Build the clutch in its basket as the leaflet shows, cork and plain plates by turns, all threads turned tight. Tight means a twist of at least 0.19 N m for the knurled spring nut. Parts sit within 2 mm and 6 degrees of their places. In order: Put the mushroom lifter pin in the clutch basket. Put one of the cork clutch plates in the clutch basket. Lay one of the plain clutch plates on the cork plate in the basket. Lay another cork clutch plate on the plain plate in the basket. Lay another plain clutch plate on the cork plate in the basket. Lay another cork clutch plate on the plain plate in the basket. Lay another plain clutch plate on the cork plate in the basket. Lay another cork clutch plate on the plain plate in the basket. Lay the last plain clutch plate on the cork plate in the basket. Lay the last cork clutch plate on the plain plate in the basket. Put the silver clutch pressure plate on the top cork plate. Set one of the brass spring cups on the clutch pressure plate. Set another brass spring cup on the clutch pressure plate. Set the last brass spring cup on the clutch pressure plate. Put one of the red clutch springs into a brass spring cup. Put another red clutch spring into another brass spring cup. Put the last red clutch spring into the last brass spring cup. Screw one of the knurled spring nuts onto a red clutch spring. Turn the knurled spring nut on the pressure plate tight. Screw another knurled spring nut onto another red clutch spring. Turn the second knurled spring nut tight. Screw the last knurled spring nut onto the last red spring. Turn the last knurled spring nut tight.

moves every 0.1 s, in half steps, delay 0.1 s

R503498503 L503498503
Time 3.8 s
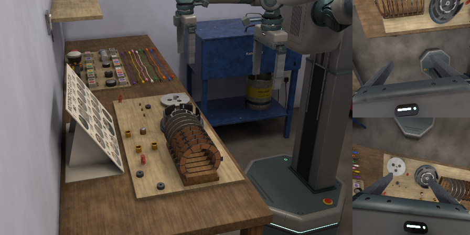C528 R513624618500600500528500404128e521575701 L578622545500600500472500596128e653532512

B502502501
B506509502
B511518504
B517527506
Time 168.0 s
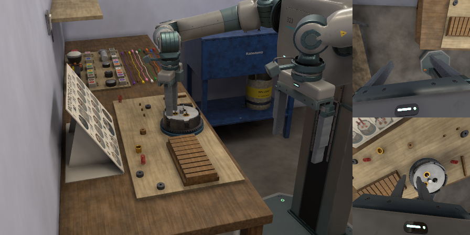C528 R494660564501600500536499593044e496606646 L573622442500600500460500592128e652532420

R402500412
R404510413
R406526416
R419548429
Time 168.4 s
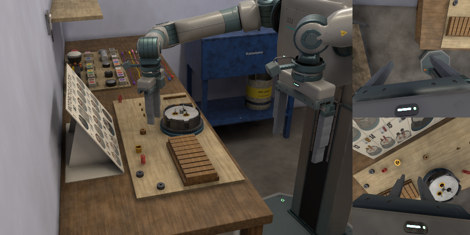C528 R478661549502600500536499593044e494605630 L573622442500600500460500592128e652532420

R440570448
R462574469
R481564487
R491542495498500504500
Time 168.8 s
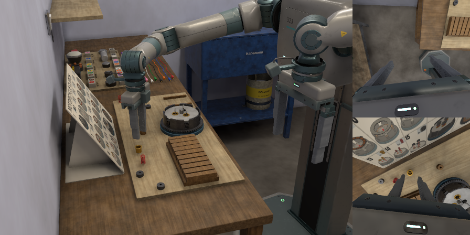C528 R469671540501600500536499593044e495609621 L573622442500600500460500592128e652532420

hold
hold
hold
hold
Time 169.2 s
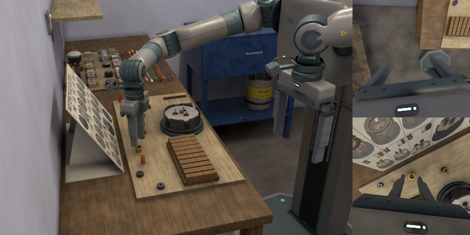C528 R468675540500600500536500593044e495610621 L573622442500600500460500592128e652532420

R503510503
R501520504
R502530506
R501532504
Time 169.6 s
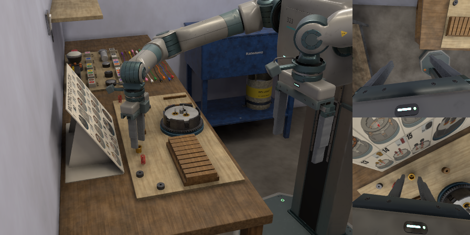C528 R468678540500600500536500593044e495611621 L573622442500600500460500592128e652532420

R503524503
hold
R501502502
hold
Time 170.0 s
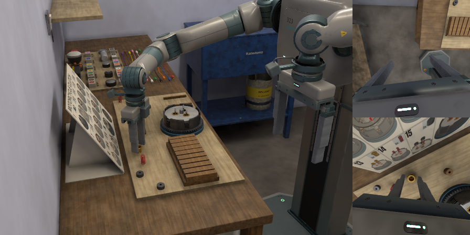C528 R468681540500600500536500593044e496613621 L573622442500600500460500592128e652532420

R501498502500500500460
R500498503500500500460
R500498503500500500474
hold
hold
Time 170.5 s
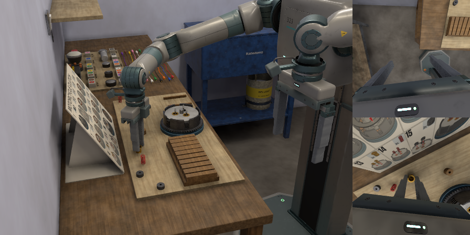C528 R468681540500600500536500593025e496613621 L573622442500600500460500592128e652532420

hold
R503486503
R503470503
R503440503
R504416505500498500500
R511392514500490500500
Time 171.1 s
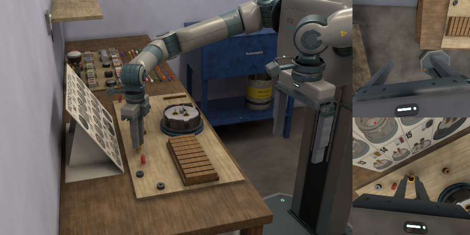C528 R468676540500600500536500593025e495610621 L573622442500600500460500592128e652532420

R523386528500480500500
R537404545500470500500
R547432557502460499500
R553464565500454497500
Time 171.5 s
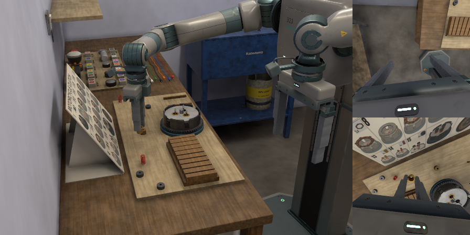C528 R471659544499600500525501597025e493602628 L573622442500600500460500592128e652532420

R553484568500452497500
R554494567500452497500
R554498567502452499500
R556498568502452499500
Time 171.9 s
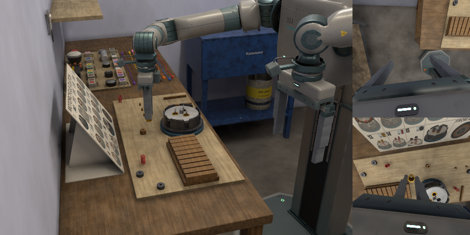C528 R480656555500600500499500600025e494601640 L573622442500600500460500592128e652532420

R556500568500452500500
R556498568500454500500
R554498567500454500500
R554498567502452499500
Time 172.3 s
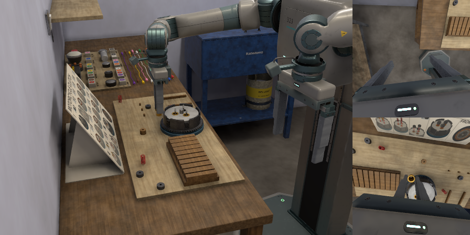C528 R489656566499600500472500596025e496601651 L573622442500600500460500592128e652532420

R554500567500452497500
R554500567500452497500
R554500567500452497500
R554498567500452500500
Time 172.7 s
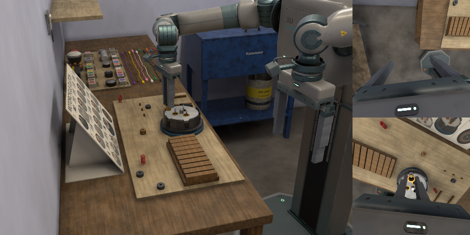C528 R498656576500600500447500585025e499601662 L573622442500600500460500592128e652532420

R554498567500454500500
R550498562500456500500
R545500556502460499500
R534506542502470499500
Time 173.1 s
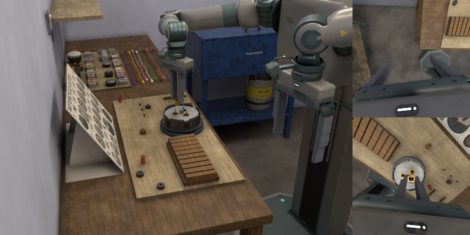C528 R506656587499600499427500568025e503600672 L573621443500600500460500592128e652532420

R524512527502480499500
R514512514
Re501496504
hold
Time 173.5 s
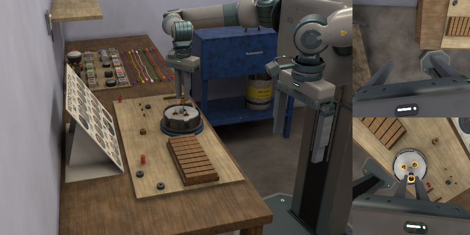C528 R510658591500600500419500559025e505600675 L573622443500600500460500592128e652532420

hold
hold
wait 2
R501502502
R501506502
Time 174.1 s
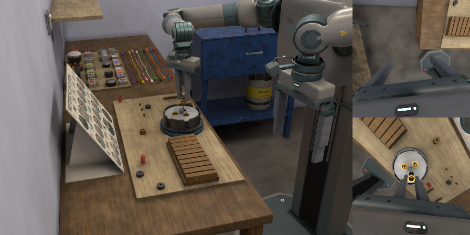C528 R510658591500600500419500559025e505600675 L573622443500600500460500592128e652532420

R501510502
R501512502
R501514502
R501514502
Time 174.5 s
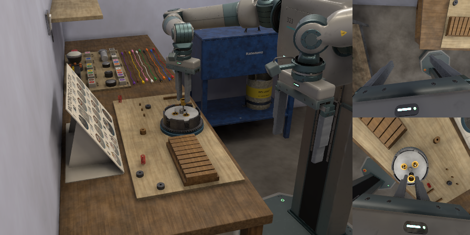C528 R510660591500600500420500559025e505601675 L573622443500600500460500592128e652532420

R501514502
R501512502
R501514502
R501514502
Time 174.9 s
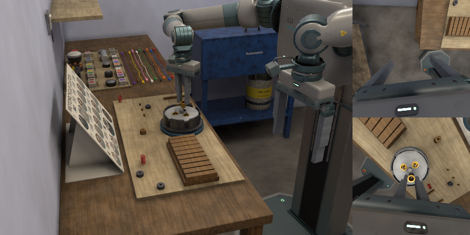C528 R510662591500600500420500559025e506602676 L573622443500600500460500592128e652532420

R501514502
R501512502
R501508502
R501506502
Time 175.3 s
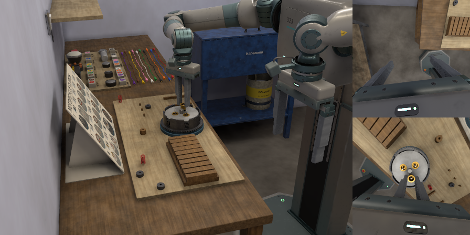C528 R510665591500600500420500559025e506603676 L573622443500600500460500592128e652532420

R501504502
R501506502
hold
R503506500
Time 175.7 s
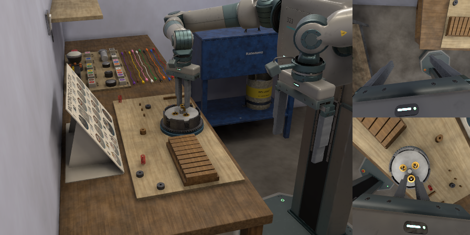C528 R510666591500600500420500559025e506604676 L573622443500600500460500592128e652532420

R503504500
R503506500
R501508502
R501512502
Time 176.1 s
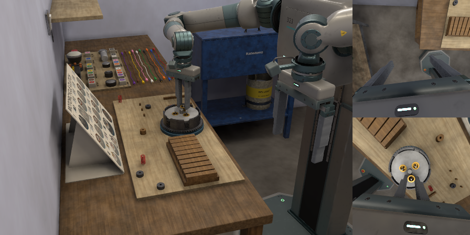C528 R510667591500600500420500559025e506604676 L573622443500600500460500592128e652532420

R501512502
R501510502
hold
R501502502
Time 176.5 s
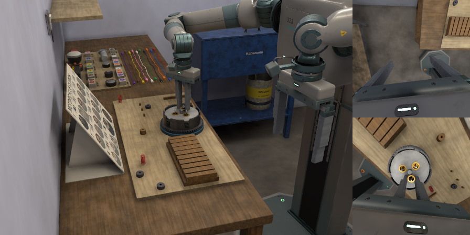C528 R510669591500600500419500559025e507605676 L573622443500600500460500592128e652532420

hold
hold
R501498502500500500510
R501498502500500500505
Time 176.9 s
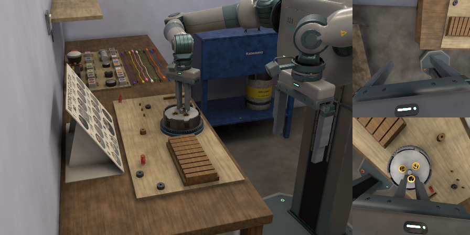C528 R510669591500600500420500559035e507605676 L573622443500600500460500592128e652532420

hold
hold
R503492500
R503480500
R498462510
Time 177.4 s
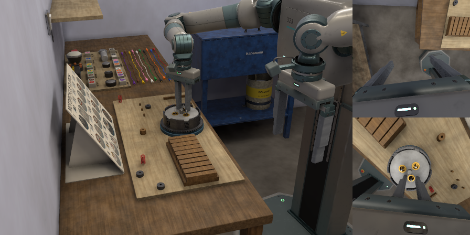C528 R510669591500600500420500559030e506605676 L573622443500600500460500592128e652532420

R490446529
R477448560
R463464594
R452484619500500500503
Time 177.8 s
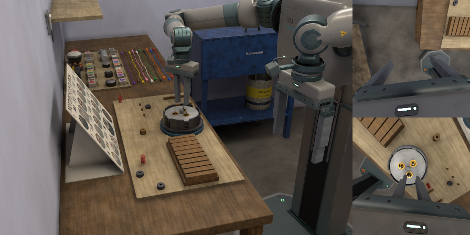C528 R507662596500600500419500559030e510600683 L573622442500600500460500592128e652532420

R448498633
R454524615
R468558581e550492558
R484578541
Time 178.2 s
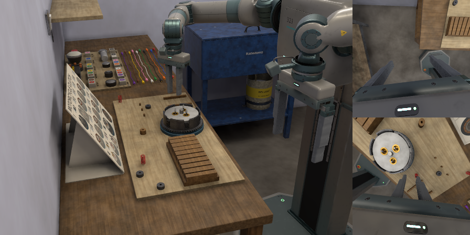C528 R499662616500600500419500559033e522595699 L573621443500600500460500592128e652532420

R494572515
R498548504
R501524502
hold
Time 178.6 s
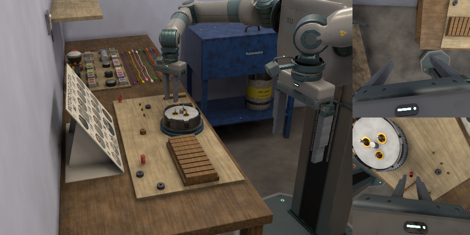C528 R498673619500600500419500559033e523598700 L573622443500600500460500592128e652532420

hold
hold
hold
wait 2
R502498499
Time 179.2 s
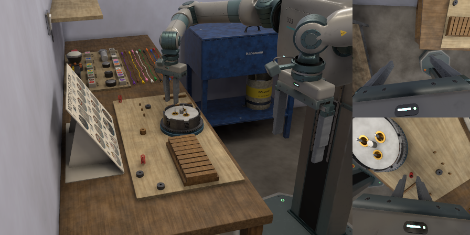C528 R498674619500600500419500559033e523598700 L573621443500600500460500592128e652532420

hold
hold
R502498499
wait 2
R502510499
R500520500
R500530500
R502532499
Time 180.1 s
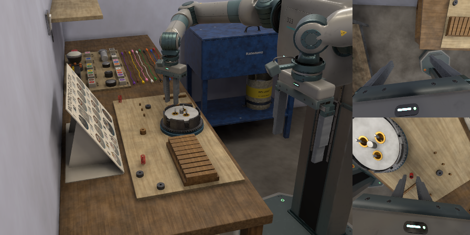C528 R498676619500600500419500559033e523599700 L573621443500600500460500592128e652532420

R502524499
hold
hold
hold
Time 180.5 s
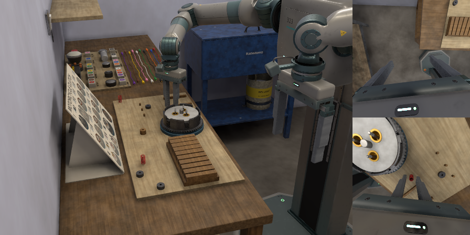C528 R498680619500600500419500559033e522600699 L573621443500600500460500592128e652532420

R503498500500500500466
hold
hold
R501498502
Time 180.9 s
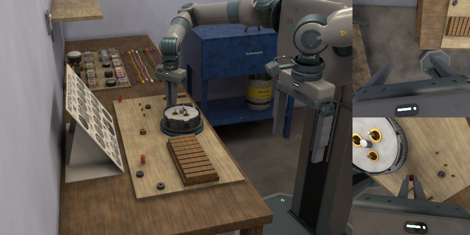C528 R498680619500600500419500559014e522600699 L573621443500600500460500592128e652532420

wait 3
R503488500
R503474500
R501446502
R501420502
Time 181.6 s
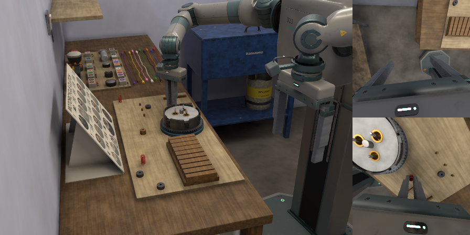C528 R498676619500600500420500559014e523599699 L573621443500600500460500592128e652532420

R500394500
R505384493
R515400467
R532428435e451490449
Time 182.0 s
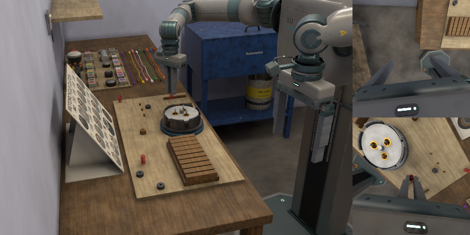C528 R498659618500600500420500559014e521594699 L573621443500600500460500592128e652532420

R544462405e433508421
R548482388e425516401
R550494390
R547498400
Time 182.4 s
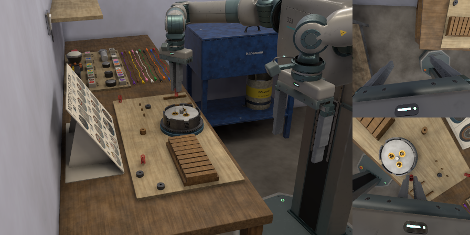C528 R505655601500600501419500559014e510596685 L573622443500600500460500592128e652532420

R536504427
R525510454
R512512480
R505508493
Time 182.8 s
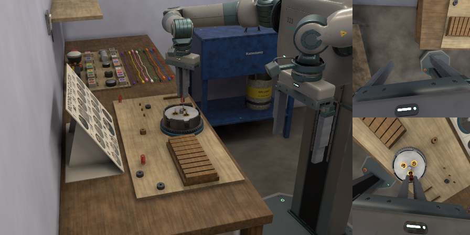C528 R510656591500600501419500559014e505599675 L573622442500600500460500592128e652532420

hold
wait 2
R501500502
R501502502
R501506502
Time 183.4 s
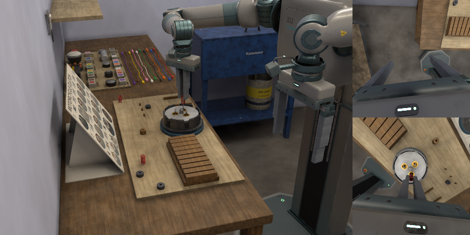C528 R510657591500600500419500559014e505599675 L573622443500600500460500592128e652532420

R501510502
R501512502
R501512502
R501512502
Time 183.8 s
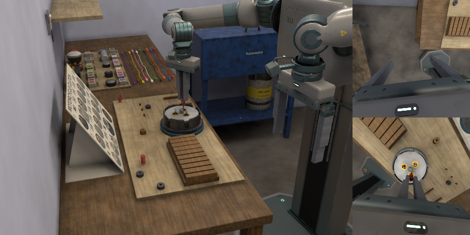C528 R510659591500600500419500559014e505600675 L573622443500600500460500592128e652532420

R501512502
R501512502
R501512502
R501512502
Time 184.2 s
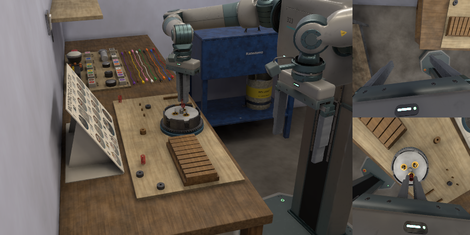C528 R510661591500600500419500559014e505601675 L573622443500600500460500592128e652532420

R501512502
R501512502
R501510502
R501506502498500501500
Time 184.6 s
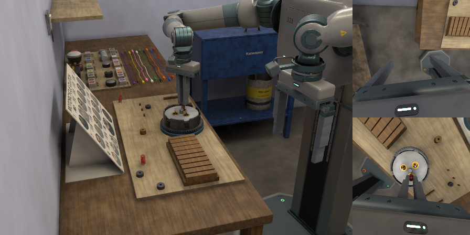C528 R510663591500600500419500559014e506603675 L573622443500600500460500592128e652532420

R503504500
R503504500
R503506500
R501506502
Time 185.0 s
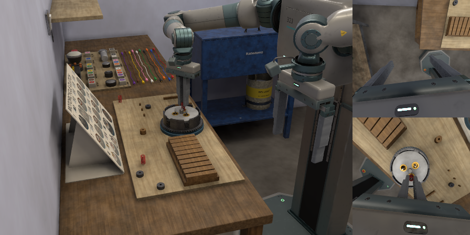C528 R510664591500600500419500559014e506603676 L573621443500600500460500592128e652532420

R501508502
R501510502
R501512502
R501512502
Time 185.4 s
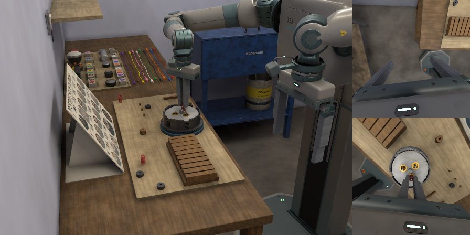C528 R510666591500600500419500559014e506604676 L573622443500600500460500592128e652532420

R501512502
R501510502
R501510502
R501508502
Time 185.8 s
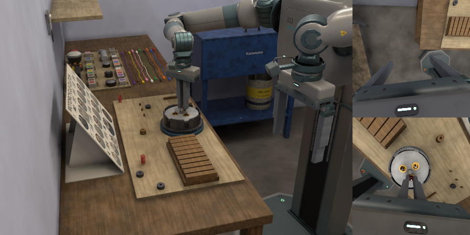C528 R510668591500600500419500559014e506605676 L573622443500600500460500592128e652532420

hold
hold
hold
hold
R503498500500500500510
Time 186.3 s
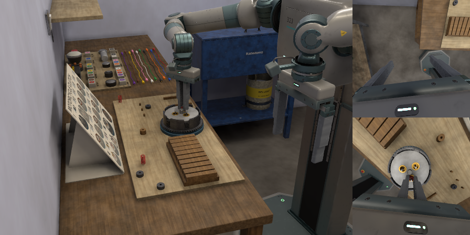C528 R510669591500600500419500559014e507605676 L573622443500600500460500592128e652532420

R503498500500500500508
hold
hold
R501492502
R501482502
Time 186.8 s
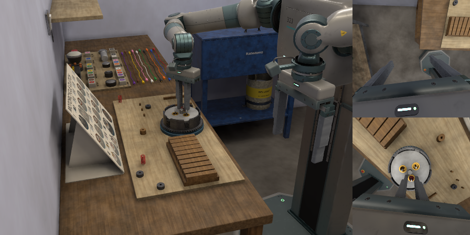C528 R510669591500600500419500559022e506605676 L573622443500600500460500592128e652532420

R497466493
R487452474500502500500
R473452447500506500500
R457466416500510500500e458492410
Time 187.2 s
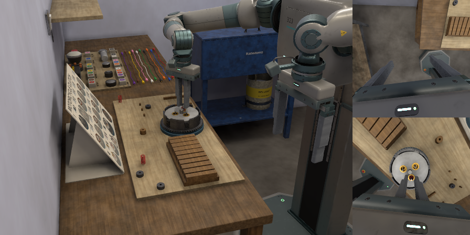C528 R508663589500600500420500560022e504603672 L573621443500600500460500592128e652532420

R444482393500512500512e454496390
R438494380500512500500
R437496376500512500500
R439498377498514501500
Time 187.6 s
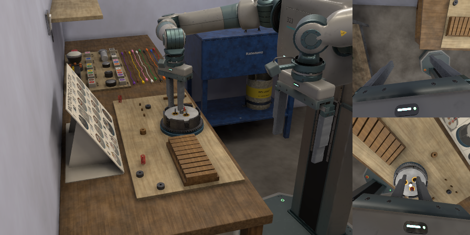C528 R499660572501600500424500565034e497603653 L573622442500600500460500592128e652532420

R437498378500514503500
R437500378500514503500
R436500377500514503500
R436498377498514501500
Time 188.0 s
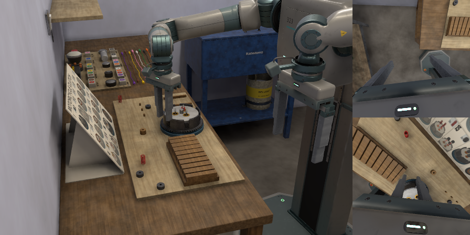C528 R489660551501600501429500571034e493603633 L573622442500600500460500592128e652532420

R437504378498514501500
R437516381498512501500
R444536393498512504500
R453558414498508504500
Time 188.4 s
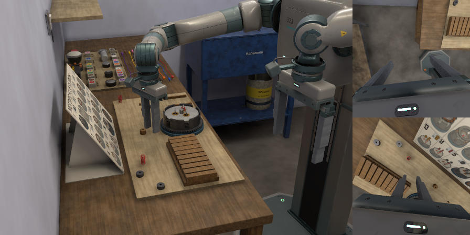C528 R479662531501600501435500576034e494602612 L573622442500600500460500592128e652532420

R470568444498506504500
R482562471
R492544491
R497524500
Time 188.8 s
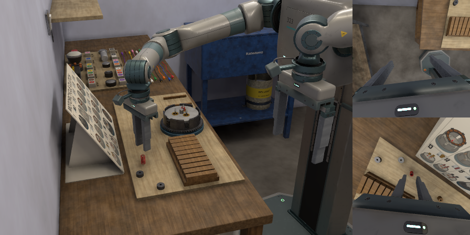C528 R473672521500600501437500578034e496606603 L573622442500600500460500592128e652532420

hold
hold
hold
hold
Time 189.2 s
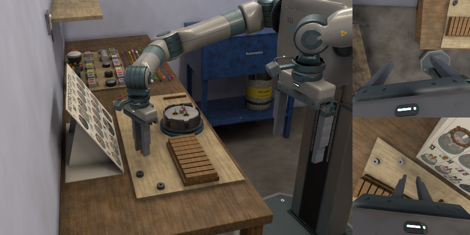C528 R473674521500600500437500578034e496607604 L573622442500600500460500592128e652532420

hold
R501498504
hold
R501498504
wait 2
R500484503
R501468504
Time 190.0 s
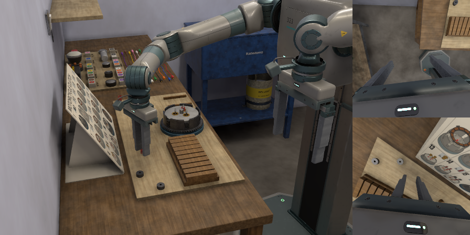C528 R473674522500600500437500578034e496607604 L573622442500600500460500592128e652532420

R501436504
R501418514
R496434549
R493472586
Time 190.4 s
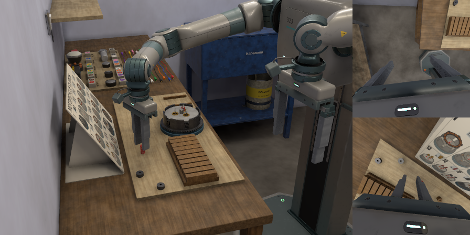C528 R473664522499600500437500578034e494601606 L573622442500600500460500592128e652532420

R491526600
R493562586
R496570555
R499556527
